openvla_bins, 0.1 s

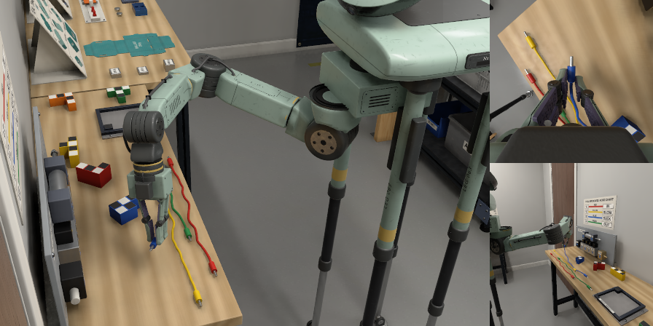R -198 157 1319, 5 95 31, -97 -2 23, 13. Base. Camera 973, 2 -82 -57

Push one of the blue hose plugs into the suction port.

124 129 123 126 140 133 0 128 128 128
